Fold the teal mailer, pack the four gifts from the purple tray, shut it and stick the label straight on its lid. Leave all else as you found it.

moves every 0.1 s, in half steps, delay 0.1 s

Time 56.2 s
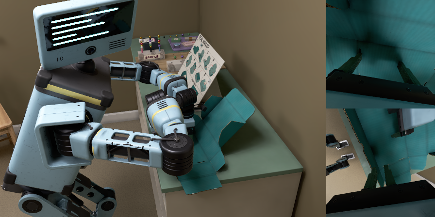C532 R497710506518598507598481511014e503657429 L517732544501600500516500401102e475677609

R465514431511522527500
R466512432511522527500
R467512434510522525500
R472522443509522524500
R479534455508524519500e450510438
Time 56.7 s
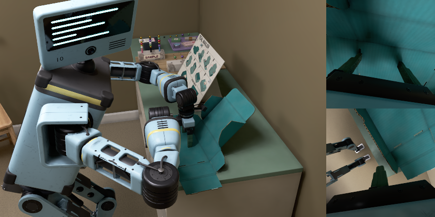C532 R488713488497599516599505489000e491662404 L517732544501600500516500401102e475677609

R494552474504528515500
R505562491499528508500
R507546499497520505500
R506518501
R503504500500502500500
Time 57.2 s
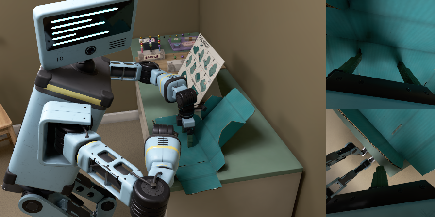C532 R487725484491598519594515469000e483667396 L517732544500600500516500401102e475677609

hold
hold
R530500499500496500500
R557496498
R567488503500504503500
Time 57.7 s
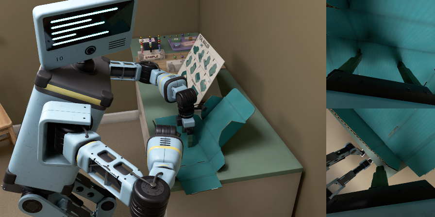C532 R491725483491598519594515470000e484667396 L517732544501600500516500401102e475677609

R564480512498514504500
R557480526498520504500
R550480539498522504500e534490542
R538482554498522504500e539490551
R525486562498522504500
